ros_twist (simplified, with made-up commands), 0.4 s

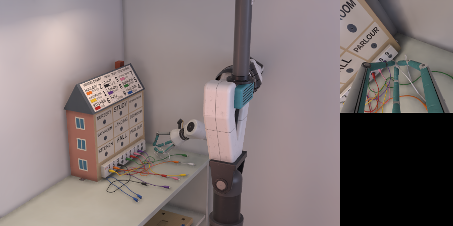R 553 -538 60, 82 -21 -53, -56 -24 -79, 9, tips 0 -11 199, 9 5 199, -9 5 199. Base. Camera -472 1439 1011, 41 -85 -33, -90 -43 -1

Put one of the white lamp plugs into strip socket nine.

twist: {linear: {x: 0.055, y: -0.001, z: -0.038}, angular: {x: -0.01, y: 0.00, z: 0.02}}
gripper: {position: 0.000}
thumb: {thumb_x: 0.000, thumb_y: 0.000, thumb_z: 0.000}
index: {index_x: 0.000, index_y: 0.000, index_z: 0.000}
middle: {middle_x: 0.002, middle_y: 0.002, middle_z: 0.000}
cmd_vel: {linear: {x: 0.000, y: 0.000}, angular: {z: 0.000}}
